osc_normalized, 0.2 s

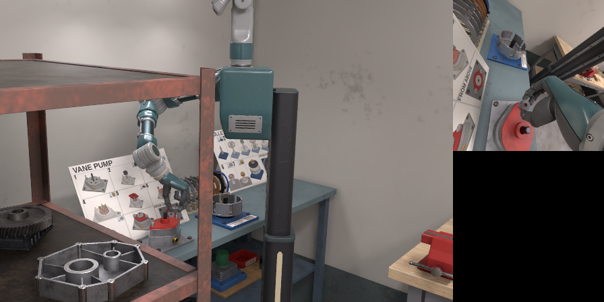R 262 -24 118, 1 0 -100, -92 -39 -1, 16, tips 15 29 124, 24 62 126, 6 59 125, -10 43 55, -22 42 51. Base. Camera 49 1605 706, 3 -97 -23, -100 -3 3

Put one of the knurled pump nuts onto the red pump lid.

[-0.006, -0.001, -0.004, 0.000, 0.000, 0.000, 0.98, 0.000, 0.000, 0.000, 0.000, 0.000, 0.000, 0.000, 0.000, 0.000, 0.000, 0.000, 0.000, 0.000, 0.000, 0.000, 0.000, 0.000, 0.000]
